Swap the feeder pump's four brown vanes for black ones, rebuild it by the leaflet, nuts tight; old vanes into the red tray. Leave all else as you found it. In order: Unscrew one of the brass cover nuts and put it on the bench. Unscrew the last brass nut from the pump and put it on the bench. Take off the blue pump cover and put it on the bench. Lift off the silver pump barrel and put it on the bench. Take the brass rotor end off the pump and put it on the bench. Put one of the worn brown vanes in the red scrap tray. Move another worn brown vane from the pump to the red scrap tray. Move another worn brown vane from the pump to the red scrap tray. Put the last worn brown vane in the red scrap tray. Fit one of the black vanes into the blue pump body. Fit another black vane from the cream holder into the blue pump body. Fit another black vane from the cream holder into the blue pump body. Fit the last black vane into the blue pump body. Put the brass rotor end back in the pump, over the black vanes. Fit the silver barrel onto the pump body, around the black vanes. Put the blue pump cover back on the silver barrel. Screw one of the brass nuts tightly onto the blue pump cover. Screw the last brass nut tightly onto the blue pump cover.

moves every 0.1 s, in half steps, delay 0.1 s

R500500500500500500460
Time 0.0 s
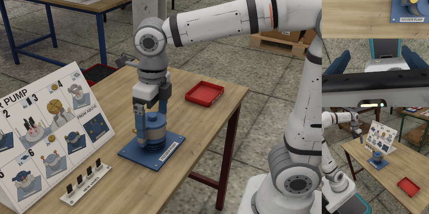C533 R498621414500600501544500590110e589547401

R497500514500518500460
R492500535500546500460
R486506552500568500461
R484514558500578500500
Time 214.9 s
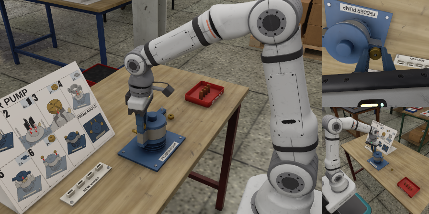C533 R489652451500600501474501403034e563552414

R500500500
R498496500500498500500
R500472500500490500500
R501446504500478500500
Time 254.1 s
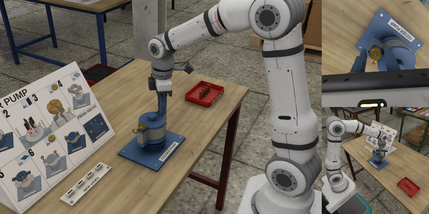C533 R505652478500600501515501401036e567552422

R500452498500500500540
R508428494500500500540
R518416484500500500540
R536420468500500500540
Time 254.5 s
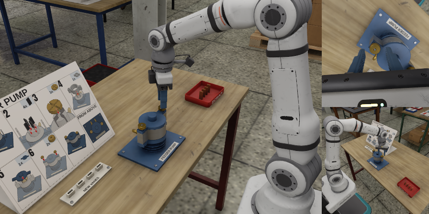C533 R506641477500600501515501401052e572550417

R555434449500500500540
R568450440500500500540
R570460439500500500535
R560470446
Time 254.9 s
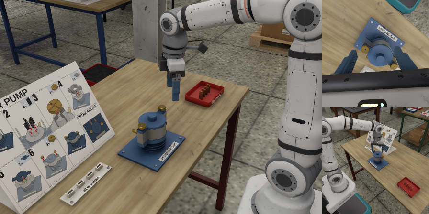C533 R517628466499600501515501401088e586547404

R547478458
R526488477
hold
hold
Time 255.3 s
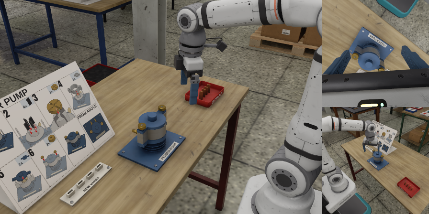C533 R526624459499600501515501401110e593547398

hold
hold
hold
hold
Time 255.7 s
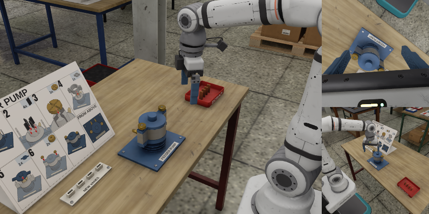C533 R525624459500600501515501401110e593547398

hold
hold
hold
hold
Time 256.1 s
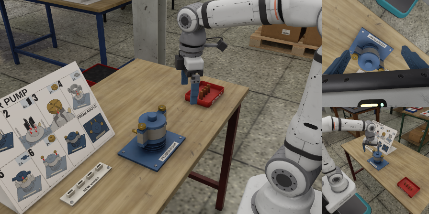C533 R525624459500600501515501401110e593547398

hold
hold
hold
hold
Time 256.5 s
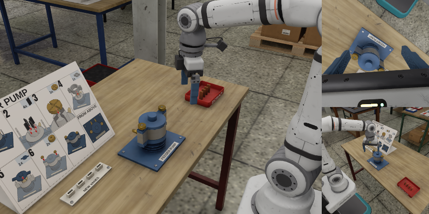C533 R525624459500600501515501401110e593547398

done
